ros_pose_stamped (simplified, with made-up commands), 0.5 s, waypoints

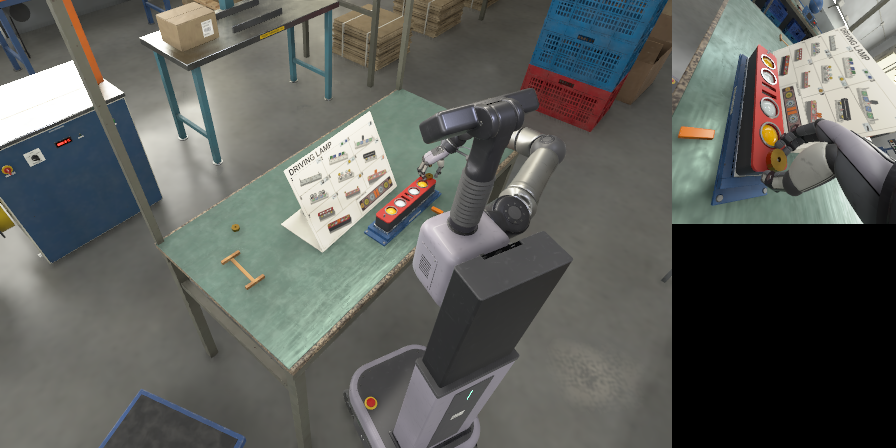R 487 -262 895, -1 -1 -100, 28 96 -1, 31, tips 12 17 105, 20 61 105, 5 60 106, -8 34 55. Base. Camera -434 549 1915, 61 -30 -74, -42 -91 1
pose: {position: {x: 0.4871, y: -0.2621, z: 0.8953}, orientation: {x: -0.141, y: -0.990, z: 0.007, w: 0.002}}
gripper: {position: 0.0305}
thumb: {thumb_x: 0.0125, thumb_y: 0.0172, thumb_z: 0.1045}
index: {index_x: 0.0200, index_y: 0.0607, index_z: 0.1053}
middle: {middle_x: 0.0051, middle_y: 0.0600, middle_z: 0.1057}
ring: {ring_x: -0.0082, ring_y: 0.0336, ring_z: 0.0555}
base: {forward: 0.0000, left: 0.0000, turn_left: 0.000}

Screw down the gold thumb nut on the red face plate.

pose: {position: {x: 0.4872, y: -0.2602, z: 0.8955}, orientation: {x: 0.194, y: -0.981, z: 0.001, w: -0.001}}
gripper: {position: 0.0211}
thumb: {thumb_x: 0.0126, thumb_y: 0.0227, thumb_z: 0.1042}
index: {index_x: 0.0200, index_y: 0.0525, index_z: 0.1053}
middle: {middle_x: 0.0051, middle_y: 0.0567, middle_z: 0.1050}
ring: {ring_x: -0.0081, ring_y: 0.0336, ring_z: 0.0551}
